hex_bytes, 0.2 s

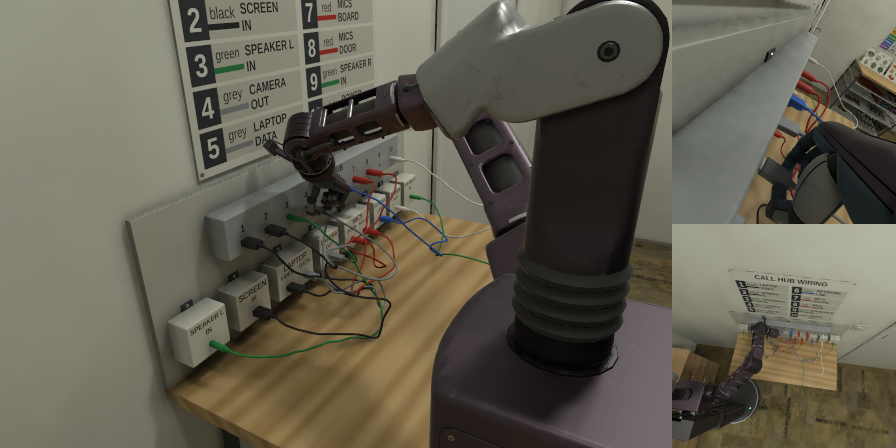R -48 368 903, -22 97 8, 62 8 78, 5, tips 14 26 91, 15 48 92, 6 37 53, -9 36 47, -18 35 43. Base. Camera 1422, -2 40 92, 100 5 0

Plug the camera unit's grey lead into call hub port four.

8108038028018027F8FF9800800800800800800800800800800800800800800800800800800
